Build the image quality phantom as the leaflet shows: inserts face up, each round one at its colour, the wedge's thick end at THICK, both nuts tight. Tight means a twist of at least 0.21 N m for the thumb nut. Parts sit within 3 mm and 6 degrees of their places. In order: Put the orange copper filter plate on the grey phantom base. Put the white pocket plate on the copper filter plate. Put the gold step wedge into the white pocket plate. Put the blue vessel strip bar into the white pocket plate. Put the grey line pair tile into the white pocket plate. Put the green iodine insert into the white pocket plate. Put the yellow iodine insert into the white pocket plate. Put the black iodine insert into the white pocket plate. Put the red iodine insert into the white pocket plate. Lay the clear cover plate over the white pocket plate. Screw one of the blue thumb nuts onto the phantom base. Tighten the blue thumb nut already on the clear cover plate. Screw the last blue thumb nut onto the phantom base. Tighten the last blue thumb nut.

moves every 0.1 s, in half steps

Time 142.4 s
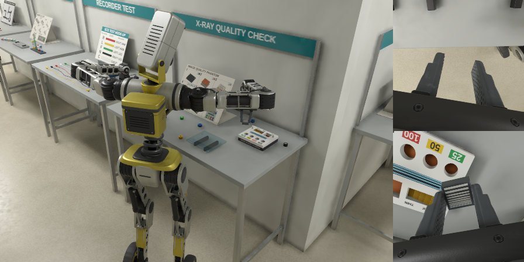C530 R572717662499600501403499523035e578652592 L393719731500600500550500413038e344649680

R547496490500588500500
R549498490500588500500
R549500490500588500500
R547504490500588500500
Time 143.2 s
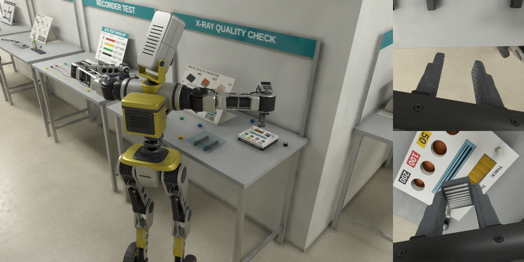C530 R593720658500600500504500600035e578653588 L393719731500600500550500413038e344649680

R545518492502588500500
R543522490500588498500
R538524493500580498500
R528520496500562500500e501496510
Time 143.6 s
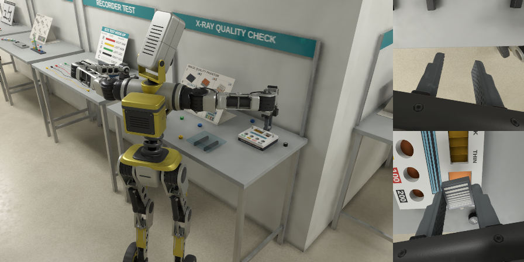C530 R602724656501600500562499578035e578654590 L393719731500600500550500413038e344649680

R516514497500540500500e503496506
R506506497500518500500e500498502
hold
hold
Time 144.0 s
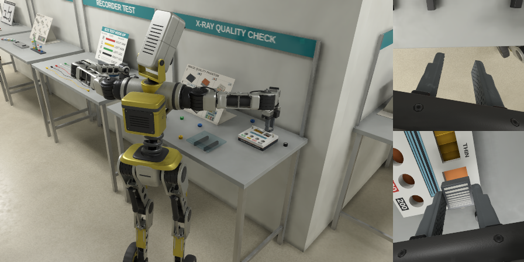C530 R604726656500600500572500570035e578653591 L393719731500600500550500413038e344648680

R500500500
R498510500502500496500
R496526502501500488500
R494530503501500486500
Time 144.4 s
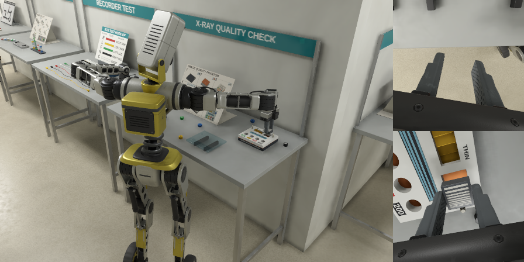C530 R603729656506600501572495570035e578654590 L393719731500600500550500413038e344648680

R496524500501500492500
R500516498
R500510500
hold
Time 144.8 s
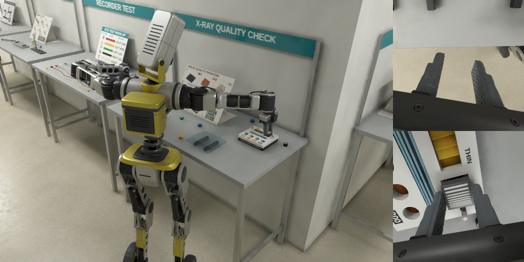C530 R603732656508600501571493570035e578654590 L393719731500600500550500413038e344648680

R500504500
R498502500
R494500501
R496500500500500504500
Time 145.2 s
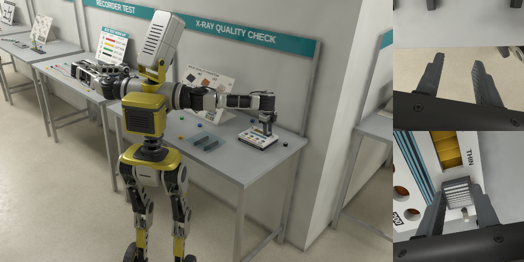C530 R602733656508600502572493570035e578654590 L393719731500600500550500413038e344648680

R498502500501500510500
R500504500499500512500
R500506500499500510500
R500508500501500508500
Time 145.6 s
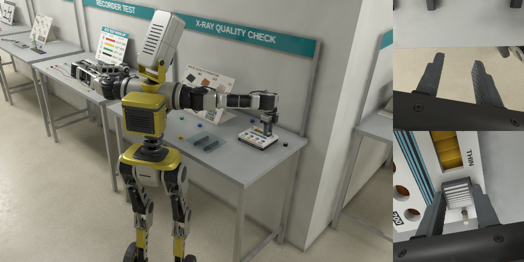C530 R603734656500600502572499569035e578654592 L393719731500600500550500413038e344648680

R502510500
R502508500
hold
hold
R500500500500500500513
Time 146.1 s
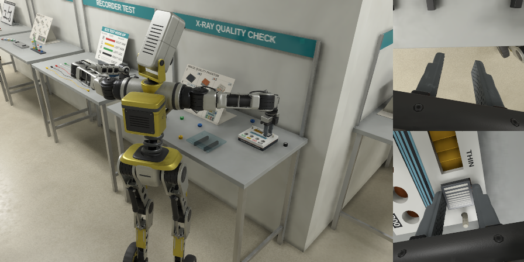C530 R603735656499600502572500569035e578655593 L393719731500600500550500413038e344648680

hold
hold
hold
hold
R500490500
